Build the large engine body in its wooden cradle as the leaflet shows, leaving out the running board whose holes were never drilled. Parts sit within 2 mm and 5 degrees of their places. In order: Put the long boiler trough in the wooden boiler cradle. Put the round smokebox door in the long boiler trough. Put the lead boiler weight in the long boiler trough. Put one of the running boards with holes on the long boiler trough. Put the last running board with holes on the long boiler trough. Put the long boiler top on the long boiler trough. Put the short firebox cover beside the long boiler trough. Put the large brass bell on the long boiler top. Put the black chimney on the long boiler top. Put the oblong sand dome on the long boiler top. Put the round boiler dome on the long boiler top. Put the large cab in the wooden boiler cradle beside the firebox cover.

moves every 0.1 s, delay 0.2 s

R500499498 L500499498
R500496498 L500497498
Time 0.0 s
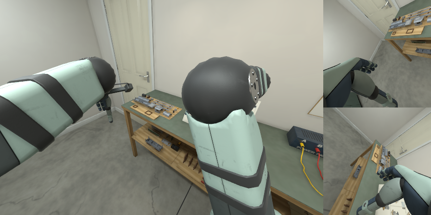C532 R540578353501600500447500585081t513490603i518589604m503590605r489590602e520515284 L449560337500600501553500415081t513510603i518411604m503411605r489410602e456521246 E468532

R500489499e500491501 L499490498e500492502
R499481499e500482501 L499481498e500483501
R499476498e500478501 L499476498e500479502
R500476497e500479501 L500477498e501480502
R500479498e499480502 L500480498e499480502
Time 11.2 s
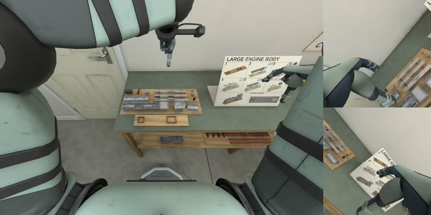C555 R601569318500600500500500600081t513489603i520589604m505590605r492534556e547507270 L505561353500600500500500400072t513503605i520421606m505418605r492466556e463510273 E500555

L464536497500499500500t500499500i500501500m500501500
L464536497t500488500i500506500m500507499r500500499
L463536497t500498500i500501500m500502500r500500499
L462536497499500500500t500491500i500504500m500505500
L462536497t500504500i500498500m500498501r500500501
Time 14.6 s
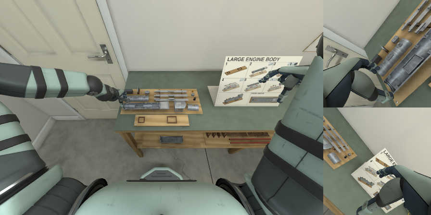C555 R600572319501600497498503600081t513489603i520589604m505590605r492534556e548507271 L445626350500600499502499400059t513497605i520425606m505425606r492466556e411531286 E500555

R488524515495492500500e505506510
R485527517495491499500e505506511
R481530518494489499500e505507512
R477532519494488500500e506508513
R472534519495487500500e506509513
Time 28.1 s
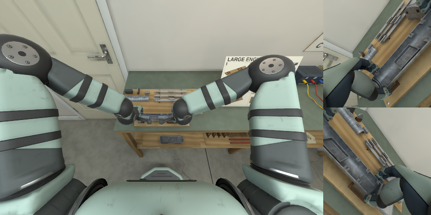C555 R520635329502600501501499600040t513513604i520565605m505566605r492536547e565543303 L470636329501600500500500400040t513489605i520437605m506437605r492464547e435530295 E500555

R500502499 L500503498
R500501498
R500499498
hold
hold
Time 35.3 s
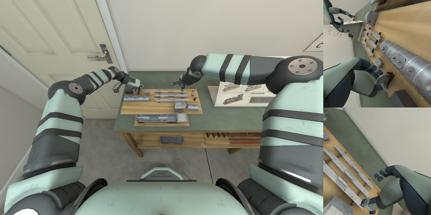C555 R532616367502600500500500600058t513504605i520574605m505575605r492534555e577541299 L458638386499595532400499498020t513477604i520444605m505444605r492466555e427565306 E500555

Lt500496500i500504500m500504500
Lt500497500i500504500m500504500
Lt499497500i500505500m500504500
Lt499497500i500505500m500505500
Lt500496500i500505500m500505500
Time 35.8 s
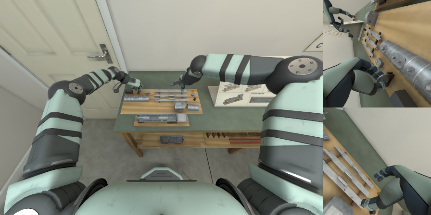C555 R532616367502600500500500600058t513504605i520574605m505575605r492534555e577541299 L458638385499595532400499498010t513472604i520450605m505449605r492466555e427565306 E500555

Lt500496500i500501500m500505500
Lt500498499i500502499m500501499
Lt501493497i499504498m500502498r500500499
Lt501489496i499506498m500504497r500500497
hold
Lm500505498
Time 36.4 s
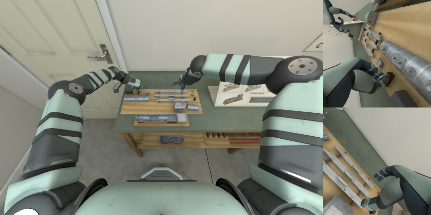C555 R532616367502600500500500600058t513504605i520574605m505575605r492534555e577541299 L458638386499595532400499498004t513470604i520453605m505453605r492466555e427565306 E500555

Lr500500498
Lr500500498
Lr500500498
L500496498
L500491498r500500498
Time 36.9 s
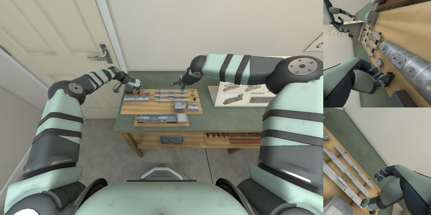C555 R532616367502600500500500600058t513504605i520574605m505575605r492534555e577541299 L458638386499595532400499498003t513469604i520454606m506453605r492466551e427565306 E500555

L500483499
L500474499
L501469497r500499499
L501468494
L503474484500500503500
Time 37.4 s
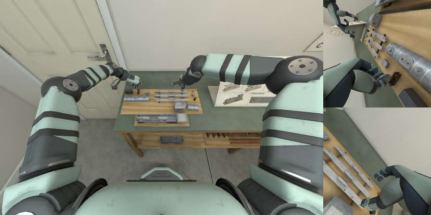C555 R532616367502600500500500600058t513504605i520574605m505575605r492534555e577541299 L458630386499595532400500498003t513469604i520454606m506453605r492466549e427561305 E500555

L506484467500500506500
L508491454500500509500r500499499e494455479
L508496448500500509500e496460478
L508499446500501509500e501464479
L508501446499500510500e506468480
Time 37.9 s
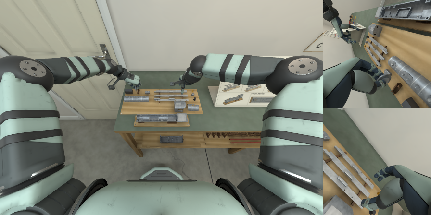C555 R532616367502600500500500600058t513504605i520574605m505575605r492534555e577541299 L460621371490594532401490498003t513469604i520454606m506453605r492465548e424541298 E500555

L509501447499500510500e508471481
L509501447499500509500e510474482
L508501447499500509500
L508502447499501509500
L507506455500501508500
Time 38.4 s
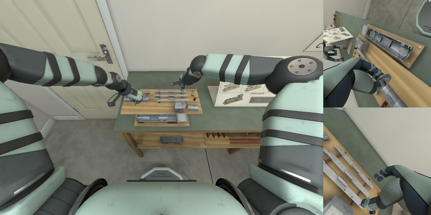C555 R532616367502600500500500600058t513504605i520574605m505575605r492534555e577542299 L464621343474591532404473498003t513469604i520454606m506453605r492464547e426523286 E500555

L505514471500500505500
L503519485
L500517494499500501500
L499511498
hold
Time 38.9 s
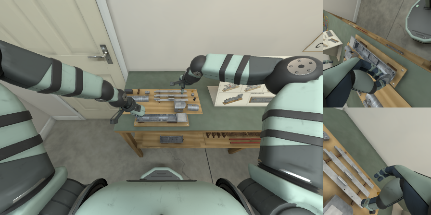C555 R532616367502600500500500600058t513504605i520574605m505575605r492534555e576542300 L467628327465588532407464498003t513469604i520454606m506453605r492464547e432518283 E500555

hold
hold
hold
L501501501501499500500
L501503502
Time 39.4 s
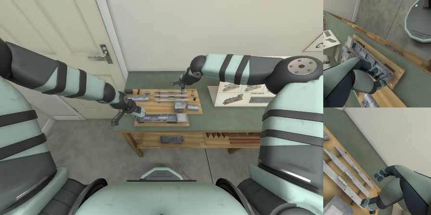C555 R532616367502600500500500600058t513504605i520574605m505575605r492534555e576542300 L467630327465588531407464499003t513469604i520454606m506453605r492464547e433519285 E500555

L501504501501498499500t502490497i498506498r500499499
L501503500
L501502500
L502502500
L502502500
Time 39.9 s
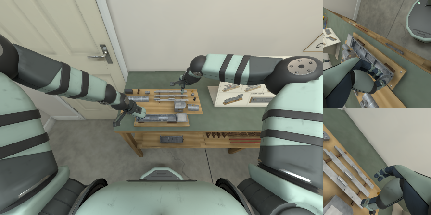C555 R532616367502600500500500600058t513504605i520574605m505575605r492534555e576542300 L467631328465588532407465496003t513469604i520454606m506454605r492464546e433520286 E500555

L502501499500500499500
L500500499500500493500
L497500499500500486500
L494500499500500482500
L493500499500500482500
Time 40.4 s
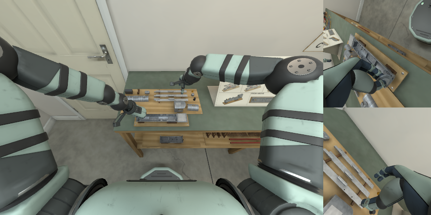C555 R532616367502600500500500600058t513504605i520574605m505575605r492534555e576542300 L468632328471590532404471496003t513469604i519455605m506453605r492464546e431521287 E500555

L495501499500500485500
L497502499500500488500
L499501499501500493500
hold
hold
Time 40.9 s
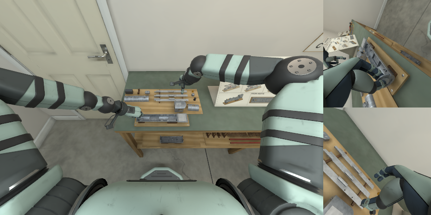C555 R532616367502600500500500600058t513504605i520574605m505575605r492534555e577542300 L466633328496595532400497496003t513469604i519454606m506453605r492464546e412530284 E500555

hold
hold
L501495499
L501492498
L501492498500500504500
L502494499500500509500
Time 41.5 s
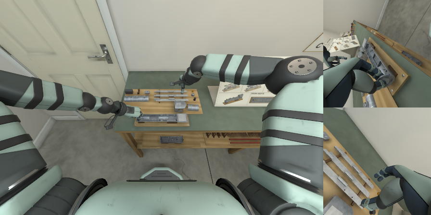C555 R532616367502600500500500600058t513504605i520574605m505575605r492534555e577542299 L466632328497595532400498496003t513469604i519454605m506454605r492464546e411530284 E500555

L504497500500500514500
L505499500500500517500
L505499499500500518500
L505499499500500517500e539489504
L503499499500500511500
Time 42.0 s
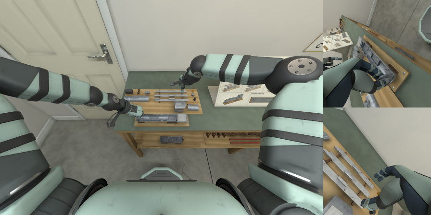C555 R532616367502600500500500600058t513504605i520574605m505575605r492534555e577542300 L467630328480592532402480496003t513469604i519454606m506454605r492464546e422523285 E500555

Li500504498m499505497
hold
hold
hold
hold
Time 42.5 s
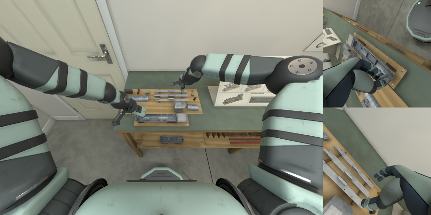C555 R532616367502600500500500600058t513504605i520574605m505575605r492534555e576541300 L467629328465588532407464496003t513469604i520454605m505454605r492464546e433519285 E500555

L501501499499501502500
L500503499498502503500
L500504499499503502500
L501504499500502502500
L501502498500501501500
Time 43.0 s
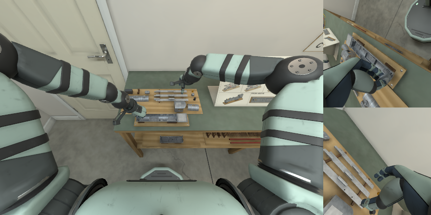C555 R532616367502600500500500600058t513504605i520574605m505575605r492534555e576541300 L467630328463588531408462498003t513469604i520454605m505454605r492464546e435519286 E500555

L502501499
L502501499
L502501499500500498500
L499500499500500491500t500489496m500504498
L496499499500500485500
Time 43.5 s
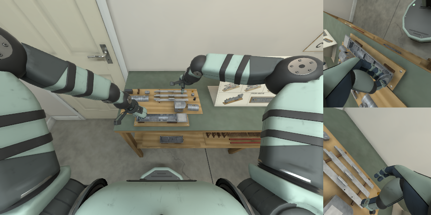C555 R532616367502600500500500600058t513504605i520574605m505575605r492534555e576542300 L468632328463587531408461500003t513469604i520454605m505454605r492464546e436520287 E500555

L494500499500500482500
L494501499500500483500
L495501499500500486500
L496502499500500489500
L498501499500500493500
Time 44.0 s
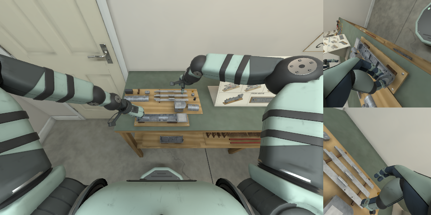C555 R532616367502600500500500600058t513504605i520574605m505575605r492534555e577542300 L467632328484594531401484500003t513469604i520454605m505453605r492464546e420526286 E500555

hold
hold
hold
hold
L501496499
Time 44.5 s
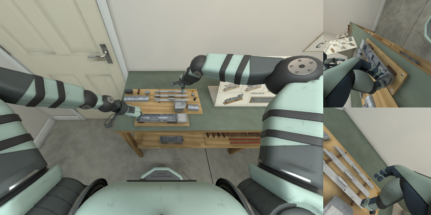C555 R532616367502600500500500600058t513504605i520574605m505575605r492534555e577541299 L466633328495595531400494500003t513469604i520454605m505454605r492464546e412530285 E500555

L501493499
L502492498500500504500
L503494498500500509500
L504496499500500514500
L504498499500500517500
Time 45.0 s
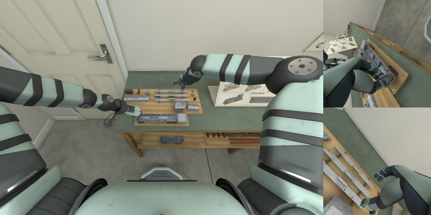C555 R532616367502600500500500600058t513504605i520574605m505575605r492534555e577541299 L466631328493595531400492500003t513469604i520454605m505453605r492464546e414527284 E500555

L505499499500500518500
L504500499500499517500
L502500499501499511500
hold
hold
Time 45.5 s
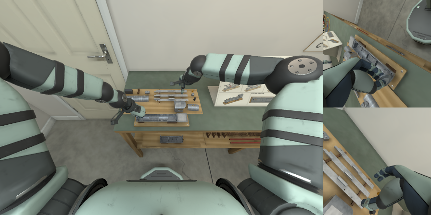C555 R532616367502600500500500600058t513504605i520574605m505575605r492534555e576541300 L467630328466589531407464499003t513469604i520454605m505453605r492464546e433519285 E500555

hold
L500499499
hold
L501500499
L500502499500499499500
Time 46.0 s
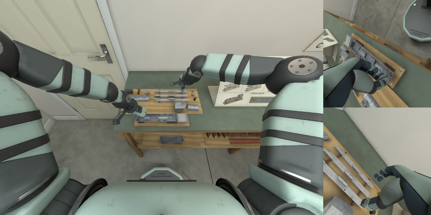C555 R532616367502600500500500600058t513504605i520574605m505575605r492534555e577541300 L467630328463587531408461499003t513469604i520454605m505453605r492464546e436519285 E500555

L500503500
L499504500501499498500
L500503499
L501502499
L502501500
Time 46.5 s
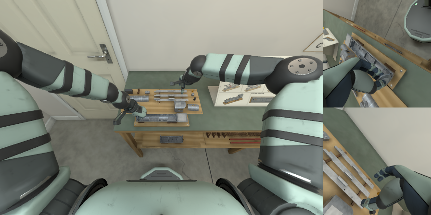C555 R532616367502600500500500600058t513504605i520574605m505575605r492534555e576541300 L467631328464588531407462497003t513469604i520454605m505453605r492464546e435520286 E500555

L503501500
L501501499500500496500
L498500499500500488500
L495499499500500483500
L494500499500500482500t502490497i498505498
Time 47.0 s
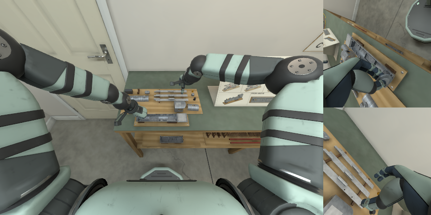C555 R532616367502600500500500600058t513504605i520574605m505575605r492534555e576542300 L468632328466588531406465497003t512469604i520454605m505453605r492464546e434521287 E500555

L494501499500500484500
L495502499500500486500
L497502499500500490500
hold
hold
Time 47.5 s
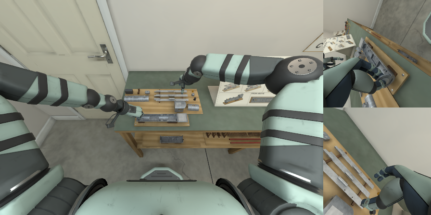C555 R532616367502600500500500600058t513504605i520574605m505575605r492534555e577542300 L466632328492595531400493497003t512469604i519454605m505453605r492464546e414528285 E500555

hold
hold
L501496499
L501492499
L502492499500500504500
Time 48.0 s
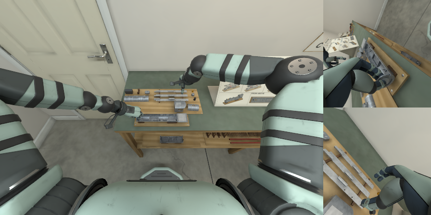C555 R532616367502600500500500600058t513504605i520574605m505575605r492534555e577541300 L466633328496595531400497497003t513469604i519454605m505453605r492464546e412530284 E500555

L503494499500500509500
L504496499500500514500
L505498499500500517500e535484506
L505500498500499518500e540486506
L504500499501499517500
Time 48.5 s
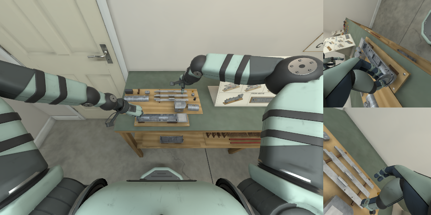C555 R532616367502600500500500600058t513504605i520574605m505575605r492534555e577541300 L467630328485594531401485497003t513469604i519454605m505453605r492464546e420524284 E500555

L502499499500500511500
L501498499500500504500
hold
hold
L499500499
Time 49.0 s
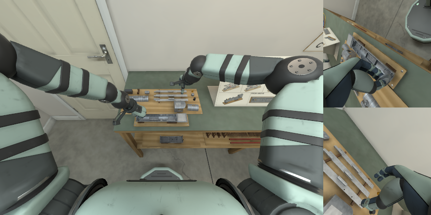C555 R532616367502600500500500600058t513504605i520574605m505575605r492534555e576542300 L467630328463588531407462496003t513469604i519454605m505453605r492464546e434519285 E500555

hold
L500501499
L500502499501499501500
L500503500501498501500
L501504500501498501500
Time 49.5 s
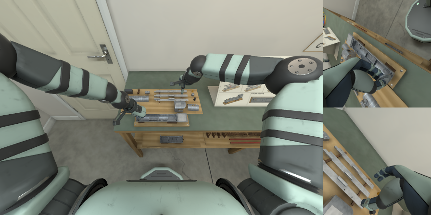C555 R532616367502600500500500600058t513504605i520574605m505575605r492534555e576542300 L467630328463588531407463496003t513469604i519454605m505453605r492464546e434519286 E500555

L501503500501499501500
L501502499
L501502499
L502502500t501489496m500503499
L501501500500500496500
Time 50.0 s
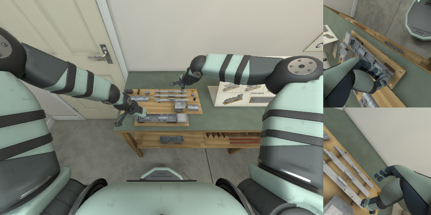C555 R532616367502600500500500600058t513504605i520574605m505575605r492534555e576542300 L468632328461587531408461493003t513469604i519454605m505454604r492464546e437520287 E500555

L498500500500500489500
L495500499500500483500
L493501499500500482500m499506497
L493502500500500483500
L494503500500500486500
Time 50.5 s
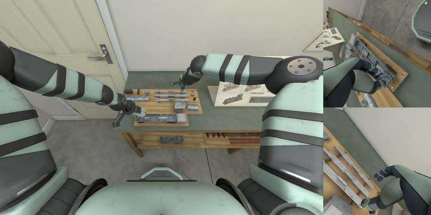C555 R532616367502600500500500600058t513504605i520574605m505575605r492534555e576542300 L468632328473591531404474494003t512469604i519454605m506452605r492464546e427522287 E500555

L496504500500500491500
L498504500500500496500
L500501500
hold
hold
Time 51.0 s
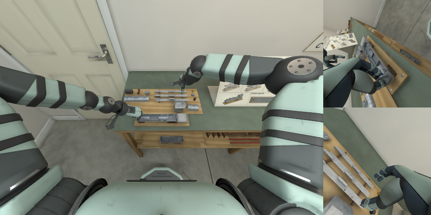C555 R532616367502600500500500600058t513504605i520574605m505575605r492534555e577542300 L466633328493595531400494494003t512469604i519454605m505453605r492464546e413529285 E500555

L500496499
L501493499
L502492499500499504500
L503494499500499509500
L504496498500500513500
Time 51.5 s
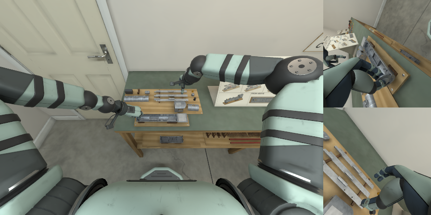C555 R532616367502600500500500600058t513504605i520574605m505575605r492534555e577542300 L466632328493595531400494494003t512469604i519454605m505453605r492464546e413528284 E500555

L504498498500500517500
L504499499500500519500
L504500499500499517500
L503500499500499510500
L501499499500500504500
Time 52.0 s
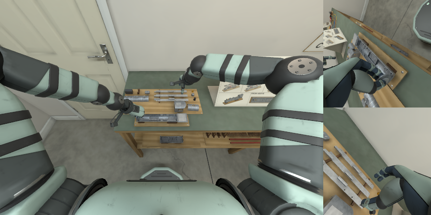C555 R532616367502600500500500600058t513504605i520574605m505575605r492534555e577542300 L467630328469590531405470493003t513469604i519454605m505453605r492464546e430520285 E500555

hold
hold
Lt501490497i500504499m500504499
hold
L500500499500500499500
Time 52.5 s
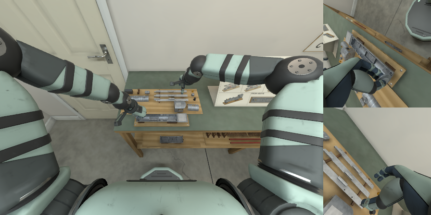C555 R532616367502600500500500600058t513504605i520574605m505575605r492534555e577542300 L467630328460587531408461493003t513469604i519454605m505453605r492464546e437518285 E500555

L500502499500501498500
L500503499500502498500
L500504499m500505497
L501503499500501499500
L502501499
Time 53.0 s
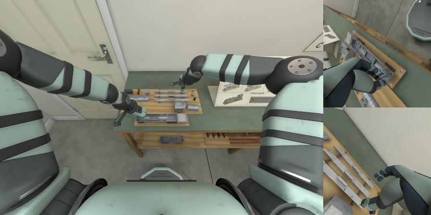C555 R532616367502600500500500600058t513504605i520574605m505575605r492534555e576542300 L467631328463587531407463494003t513469604i520453606m505453606r492464546e436519286 E500555

L502502499
L502502499500500499500
L500501499500500494500
L497500499500500488500
L495500499500500484500
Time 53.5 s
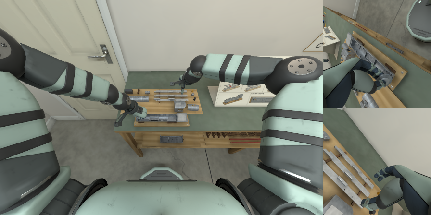C555 R532616367502600500500500600058t513504605i520574605m505575605r492534555e576542300 L468632328464588532407464495003t513469604i520453606m506453605r492464546e436520287 E500555

L494501499500500483500
L494502499500500484500
L495504499500500486500
L497504499500500490500
L499504500
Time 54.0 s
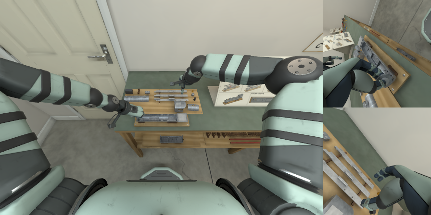C555 R532616367502600500500500600058t513504605i520574605m505575605r492534555e577542300 L467631328488594532401489494003t513469604i520453606m506453605r492464546e418526285 E500555

hold
hold
hold
L501502498
L501504499t501492497i499503499m499504498
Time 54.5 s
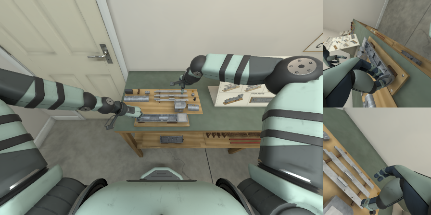C555 R532616367502600500500500600058t513504605i520574605m505575605r492534555e577542300 L466633328496595532400497494003t512469604i520454605m506453605r492464546e412530284 E500555

L501504499t501497499i500501500m500501500
Lt501500500i500499500m500499500
Lt501500500
Lt501500500i500498500m500498500
Lt501500500i500498500m500498500
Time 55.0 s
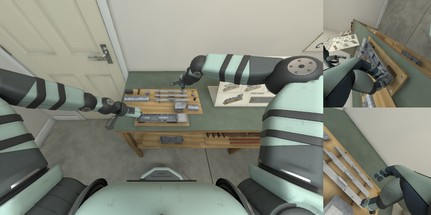C555 R532616367502600500500500600058t513504605i520574605m505575605r492534555e577542300 L466634328496595532400498494005t512471604i520454606m505453605r492464546e412531286 E500555

Lt500502499i500496500m500496500
Lt500505499i500493500m500494500r500501503
Lt500506499r500502505
L500499499t500503500r500502506
Lr500502505
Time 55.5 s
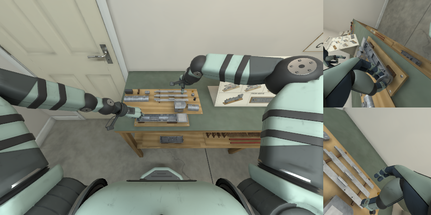C555 R532616367502600500500500600058t513504605i520574605m505575605r492534555e577542300 L466634328496595532400498495012t512474604i520450605m505449605r492464547e412531286 E500555

Lr500501504
Lr500500503
hold
hold
R522494499 L500485499
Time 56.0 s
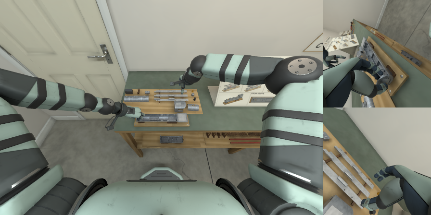C555 R532616367502600500500500600058t513504605i520574605m505575605r492534555e577542300 L466634328496595532400497495019t512477604i520446605m505446605r492466555e412531285 E500555

R540490500 L500472500t500502500i500497500m500497500e497485484
R535496499 L500470504500496500500t500505500i500494500m500494500
R518506498 L497477509499492499500t500506500i500493500m500493500
R505507499 L493487517498487498500
R500503500 L490496521497484497500
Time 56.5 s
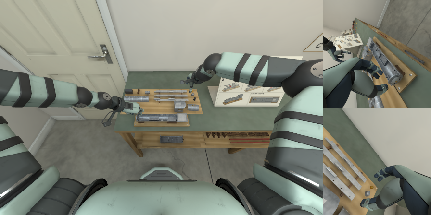C555 R543615367502600500500500600058t513504605i520574605m505575605r492534555e585541296 L465624329495595532400498491025t512479604i520442605m505442605r492466555e410526280 E500555

R499500500 L490499522497483496500
L491499522498482497500
L491499522498482497500
L492499522498482497500
L491499522498482497500
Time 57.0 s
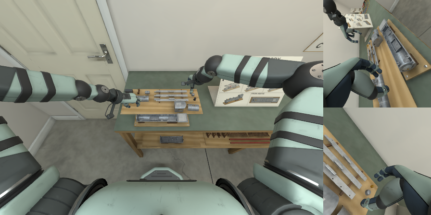C555 R544616367502600500500500600058t513504605i520574605m505575605r492534555e586542296 L461622340492597525408502461032t512483604i520438605m505438605r492466555e411526280 E500555

L490499522498483497500
L490499523498483497500
L491499523498482497500
L491499522498482497500
L491499522498482497500
